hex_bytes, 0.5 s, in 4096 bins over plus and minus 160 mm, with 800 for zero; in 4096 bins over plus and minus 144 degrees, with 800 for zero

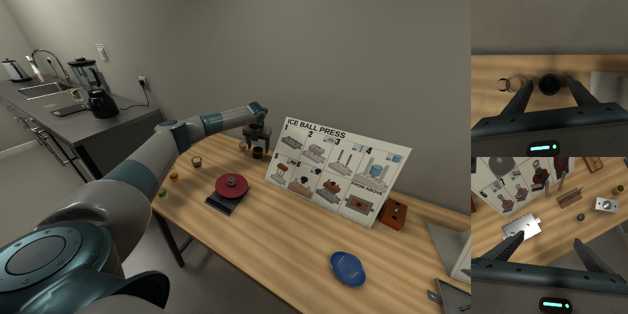R 625 368 -49, 32 94 12, 35 0 -94, 128. L 121 525 756, 16 92 36, 92 0 -40, 85. Base. Head 33 38. Camera 579, 0 61 79, 100 0 0

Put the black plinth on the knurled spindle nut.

8008008008008008000007C67FA87C8047FE7FA559800800800800800
